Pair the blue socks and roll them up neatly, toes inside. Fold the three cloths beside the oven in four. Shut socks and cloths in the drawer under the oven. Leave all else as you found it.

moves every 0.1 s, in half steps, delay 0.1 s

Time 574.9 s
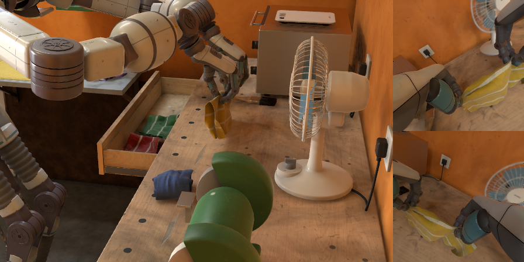C524 R517643646502599512599500485000t521551652i530569654m506568653e423590548 L526651693498599489403500524000t522449651i530429654m506429653e451618807

R477494508486500501500 L475494508490502503500
R473498508486498503500 L473498510488502503500
R471498509484498503500e515480511 L469500511488500503500
R467500509482500504500 L469502511488500505500
R469500509482500504500 L467502509488502505500
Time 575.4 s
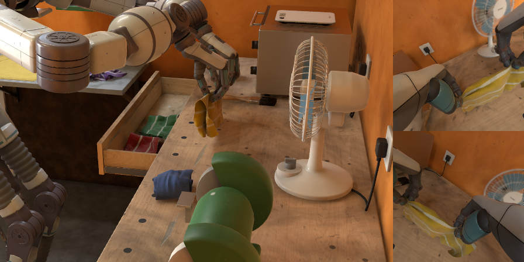C524 R509642647500600498599499485000t521552652i530569654m506568653e427586551 L518651694495598479403500525000t522449651i530429654m506429653e445619815

R469504509484500503500 L469504511488500503500
R471504509484500503500 L469506509488500503500
R471506509484498503500 L473506508488500503500
R475506508486498503500 L475508508490502503500
R476508506488500503500e513490513 L477510508490502503500
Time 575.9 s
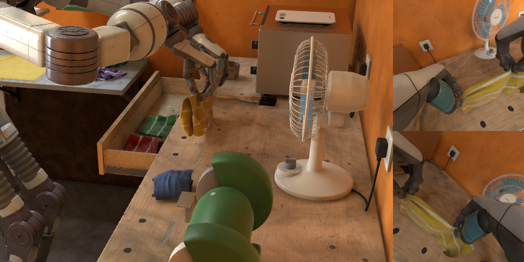C524 R501643649498599484599500486000t521552652i530569654m506568653e431584555 L510652697492595469403500525000t522449651i530429654m506429653e437620822

R480506506488500501500 L478508506492500503500
R484504505490500501500 L482506506494500503500
R486504503492500503500 L486506503494500503500
hold
R498502500
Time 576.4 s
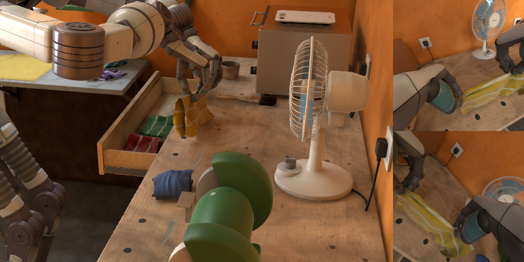C524 R497645650497597476599500486000t521552652i530569654m506568653e433583557 L506654697491593464403500526000t522449651i530429654m506429653e432620826

L500500500
hold
hold
hold
hold
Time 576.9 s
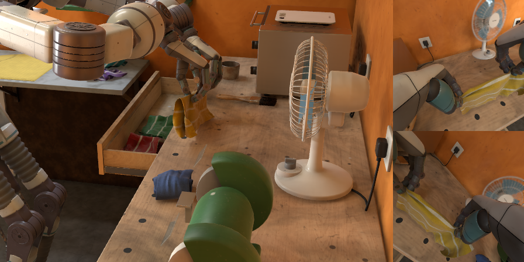C524 R497645650497597476599500486000t521552652i530569654m506568653e434583557 L506654697490593464403500526000t522449651i530429654m506429653e432620826

hold
hold
hold
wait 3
R500508500 L500506500
R500516500 L500514500
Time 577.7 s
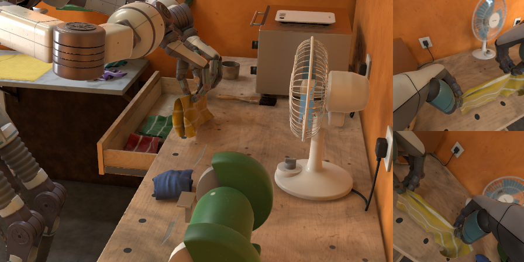C524 R497645650497597476599500486000t521552652i530569654m506568653e434583557 L506654697491593464403500526000t522449651i530429654m506429653e432620826

R502522500 L502518500e498500502
R504520500 L504516500
R510520499 L506514499
R518520496 L508518497
R524520496 L516518497
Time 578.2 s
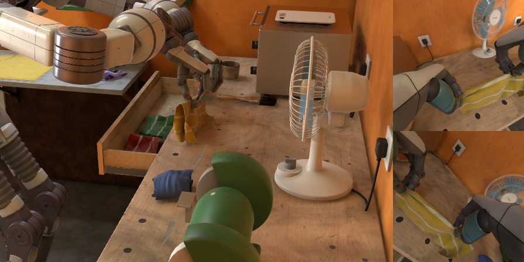C524 R498650650496597476599500486000t521552652i530569654m506568653e434586558 L507658697490593464403500526000t522449651i530429654m506429653e432621825

R528520496e504502506 L520516496
R532520493 L522516496
R532520493 L522516496502500500500
R530522493502500502500 L522516494
R530522493 L524516494504500502500
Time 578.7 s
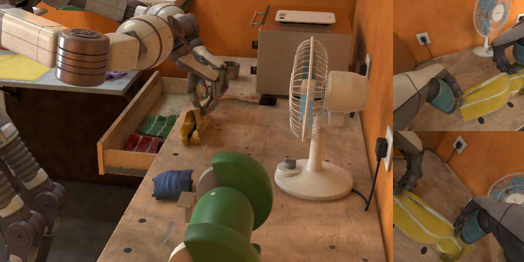C524 R506656648496597476599501486000t521552652i530569654m506568653e435588560 L512663696490593465403499526000t522449651i530429654m506429653e435624822

R531522491502498502500 L526518494504500502500
R534524493504498502500 L526518496504500502500
R534522493504500502500e503506506 L524518494506500501500
R532522493504500502500e504504506 L526516494506500501500
R532520493502500502500 L526514494504500502500
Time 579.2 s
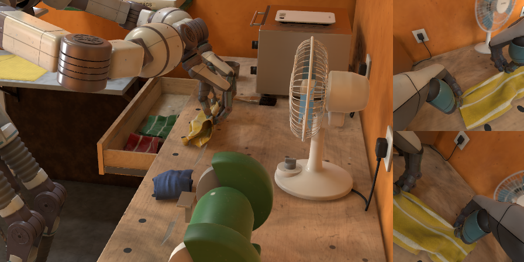C524 R515662646493597479599504487000t521552652i530569654m506568653e436591561 L519667695488594469403496526000t522449651i530429654m506429653e439626816

R529524491502500504500 L524516494504500502500
R531520491504498502500 L526514496506500501500
R529522491504498502500 L524514496506500501500
R526522494502500502500 L522514494504500502500
R526520496502500502500 L522512496504500502500e515496483
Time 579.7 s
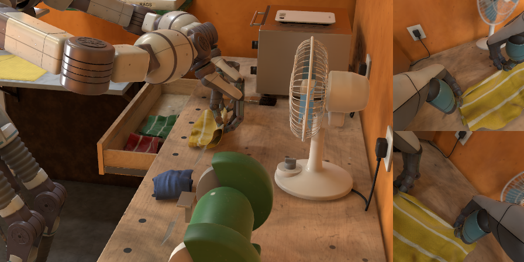C524 R523668644491598481599507488000t521552652i530569654m506568653e437594564 L526672694486595473404493526000t522449651i530430654m506429653e444627811

R526520496502500502500 L520512496504500502500
R524516494502500502500 L520512496
R520518494 L516514495504500502500
R518514496502500500500 L516508497
R516514497502500502500 L514506497502500500500
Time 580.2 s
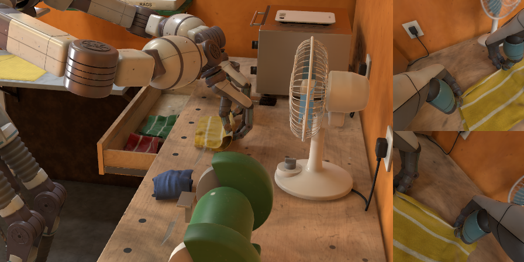C524 R529673643488598483599510488000t521552652i530569654m506568653e438597566 L531675693484596476404490526000t522449651i530430654m506429653e447627806

R514512497 L512508497502500500500
R508506499
hold
hold
hold
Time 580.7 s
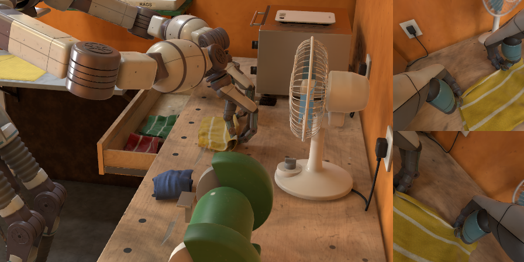C524 R532675643488598484599511488000t521552652i530569654m506568653e439598567 L533676692484596477404490526000t522449651i530430654m506429653e448628805

hold
R502500500502500498500e500494496 L502500500502500500500
R504500500504498498500t501505498i499495498m500499500 L504500500502502498500
R504498500504498496500t500497501i499501500m500503501 L504500498502502496500t500496499i500504499m500500501
R504500498504500496500t500493501i500502500m500504501 L504500498502502496500t500504501i500499500m500498501
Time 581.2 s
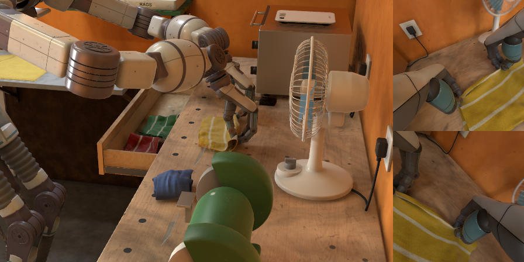C524 R532675643489598485599509489000t521551652i530569654m506568653e438597566 L533676692485596478404491527000t522449651i530430654m506429653e448628805

R502500498504500496500t500489501i500506500m500507501 L504500498502504496500t500510502i500495501m500495502
R504500498t500494501i500503501m500502501 L504500498502504496500i500496501m500498501
R504496500504498496500t500495501i500504501m500503501 L504496498502502496500t500509501i500494501m500496501
R504492500504498496500m500502500 L504492500502502496500t500503500i500499500m500499500
R504486498504500496500t500495500i500505500m500506500 L504488500502502496500t500504500i500496500m500496500
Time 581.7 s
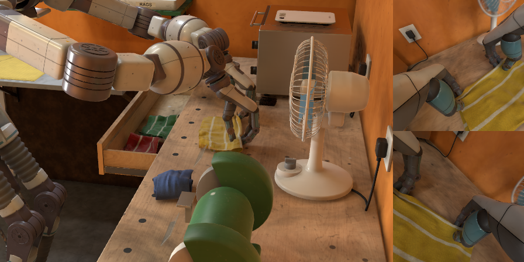C524 R533675642493599488599506490013t521541653i530575655m506574655e436598564 L534676692488597480404494529016t522460653i530424655m506424655e449628804

R502482500504500496500t501500500i500500499m500501500 L502484498502502496500t500501500i500499500m500499500
R500480500t500498500i500503500m500502500 L502482498502502496500t500504500i500496500m500496500
R500478500502498498500i500501500 L500480500502502496500t500501500i500499500m500498500
R500476500504498496500t500495500i500505500m500504500 L500478500502502496500t500504500i500496500m500495500
R500474498504500496500t500499500i500501500m500501500 L500476500502502496500t500501500i500499500m500499500
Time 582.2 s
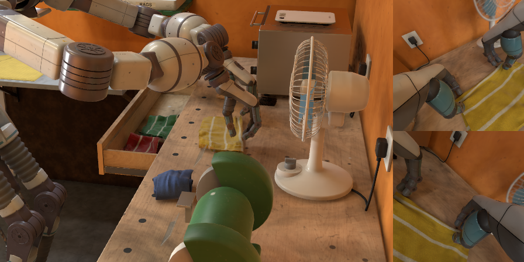C524 R534669642496599490600503491020t521538653i530578655m506578655e435596562 L535671692492598482405497531023t522463653i530421655m506420655e449626805

R500470498504500496500t500497500i500503500m500503500e495484488 L498474500502504496500t500505500i500496500m500496500e504484506
R498468498504498496500t500494500i500506500m500506500 L498474500502504496500t500502500i500499500m500499500e504484506
R494472495t500491500i500509500m500509500 L500480500t500504500i500496500m500496500e502490504
R489474487500498500500t500492500i500508500m500508500 L500488500t500501500i500499500m500499500
R484474479500498500500i500504500 L498490500t500504500i500496500m500496500
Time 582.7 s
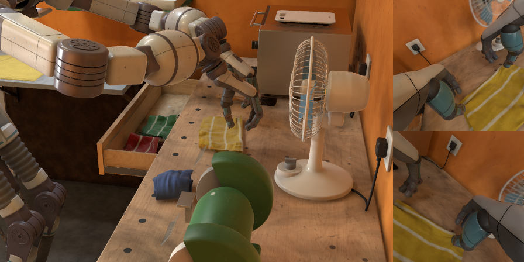C524 R533662642500600493600499492038t521529653i530587655m506587655e432592558 L535665692494598483406500533032t521468653i530416655m506416655e450623806

R480476478 L498488498t500507500i500493500m500493500
R485486485500498500500 Lt500508500i500492500m500493500
R496494494 Lt500505500i500495500
hold
hold
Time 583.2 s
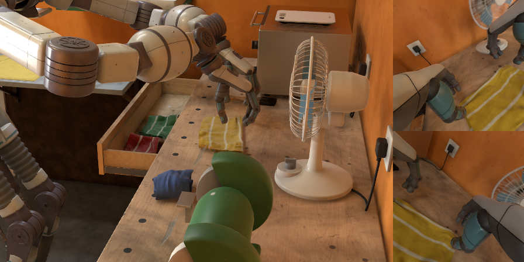C524 R530657638500600493600499493043t521526653i530590655m506590655e429591554 L534663691494598483406500533048t521476653i530408655m506408655e450623806

R500502500
hold
L498498500
hold
L500500500
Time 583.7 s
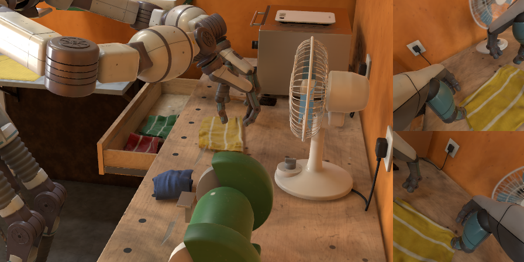C524 R530657638500600493600499493043t521526653i530590655m506590655e429591554 L534663691494598483406500533048t521476653i530408655m506408655e450623806

hold
hold
R485490483502498500500 L498494496t500501500i500499500m500499500
R471478468 L495488492
R466472457502498500500e460480459 L491484489502506498500t500503500i500498500m500497500
R462474457502496500500e456480458 L491484487502514498500t500501500i500499500m500499500
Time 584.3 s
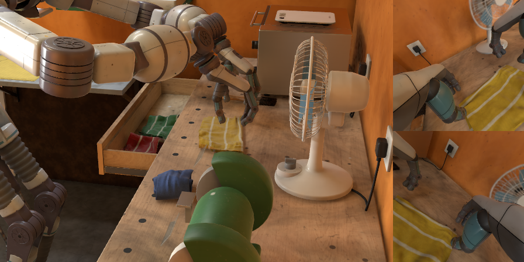C524 R526655634501600494600499495043t521526653i530590655m506590655e424589548 L534661690494598483406500533050t521477653i530407655m506407655e451622805

R460476453500496500500e450484454 L491488485502520498500t500503500i500497500m500497500
R458478449500496500500e446488454 L491490485502524498500t500501500i500499500m500499500
R457476445502496500500e438486451 L491490483502526496500t500503500i500497500m500497500
R453478442502494500500e434484451 L490490479502526496500t500502500i500499500m500499500
R449482440502494500500e428486452 L486494477502528498500t500503500i500497500m500497500
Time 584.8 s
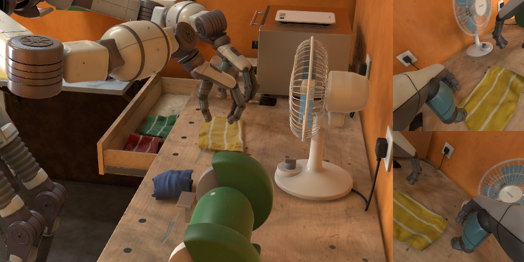C524 R515648620502600495600498499043t521526653i530590655m506590655e408585535 L531658686494599487415502552056t521480653i530404655m506403655e453620804

R447482438502494500500e422490454 L486496477502530498500t501501500i500499500m500499500
R448480434502496500500e416486455 L490494477500530496500t501503500i500497500m500497500
R446486432502496500500e412488457 L488500475502530496500t500501500i500499500m500499500
R444488431502494500500e408486460 L486502475502530498500t500503500i500497500m500497500
R444488429500494500500 L486500473502530498500t500502500i500499500m500499500
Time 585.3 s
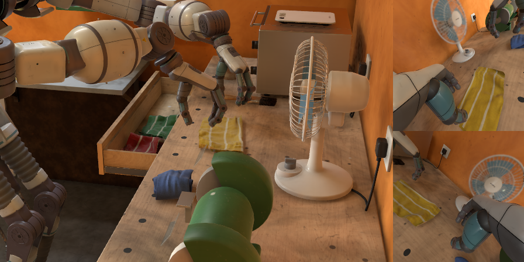C524 R500643602504600496600497504043t521526653i530590655m506590655e384581523 L528657680494599490433504574062t521483653i530401655m506401655e455619801

R442490427502494500500 L488500475502530496500t500503500i500497500m500497500
R442490427502494500500 L488502475502532496500t500501500i500499500m500499500
R442492427502494500500 L486506475502532498500t500503500i500497500m500497500
R444494427502494500500 L488508475502530498500t500501500i500499500m500499500
R444496427502494500500 L490510477502530496500t500503500i500497500m500497500
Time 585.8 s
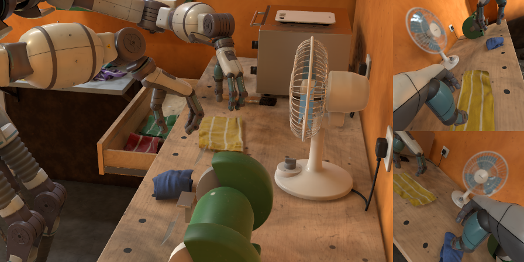C524 R484641582505600497599495510043t521526653i530590655m506590655e357579516 L524658673495600493458504591068t521486653i530398655m506397655e459619795

R444498427502496500500 L488512477502528496500t500501500i500499500m500499500
R446498426502496500500 L488510479504528496500t500503500i500498500m500498500
R446500428502494500500 L490512481504528498500e514496475
R448502430502494500500 L492514483502526498500
R450504432502496498500 L493514485502524498500
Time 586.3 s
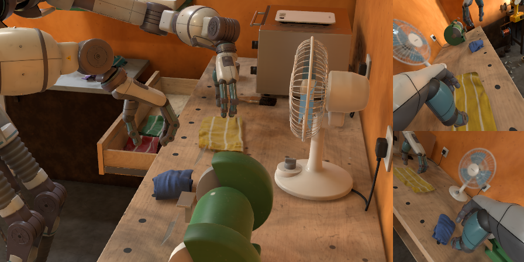C524 R469640562506600499599494515043t521526653i530590655m506590655e332577516 L521661667497600497484503599074t521489653i530395655m505395655e462620789

R452504436502496498500 L493516487502524498500
R455504438500494500500 L495514486502522498500
R457506439500494500500 L495514490502520498500
R459506441502496500500e451496510 L495514490502518498500
R461506445502496500500e453504510 L497514494502512498500
